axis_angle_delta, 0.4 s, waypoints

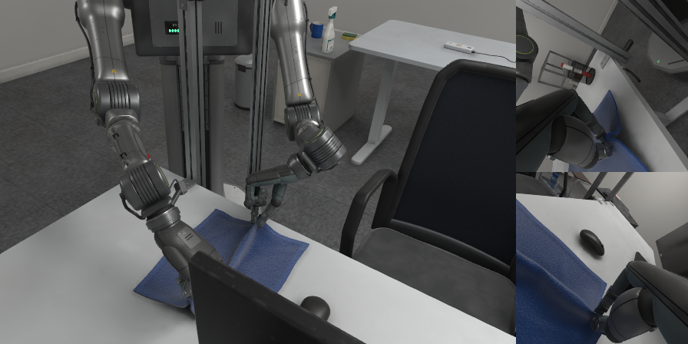R 869 -53 794, 13 -8 -99, 62 79 2, 0, tips 18 43 149, 20 61 149, 7 54 74, -12 51 67, -26 50 61. L 659 109 794, 35 -29 -89, 61 79 -2, 0, tips 17 -45 149, 19 -63 150, 7 -53 75, -12 -49 67, -26 -49 61. Camera 1438 -70 1482, -81 18 -56, 18 98 5

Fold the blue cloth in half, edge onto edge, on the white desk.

right position: 0.0 -0.1 2.5; rotation: 0.33 -0.94 0.00 2.1; thumb: 0.4 3.8 -1.7; index: 0.7 -3.7 -2.0; middle: 0.0 0.0 0.0; ring: 0.0 0.0 0.0; little: 0.0 0.0 0.0
left position: 0.1 -0.1 2.5; rotation: -0.43 -0.65 -0.62 0.8; gripper: 0.1; thumb: 0.5 -3.8 -1.8; index: 0.8 3.8 -2.0; middle: 0.0 0.0 0.0; ring: 0.0 -0.2 -0.1; little: 0.1 0.0 0.0
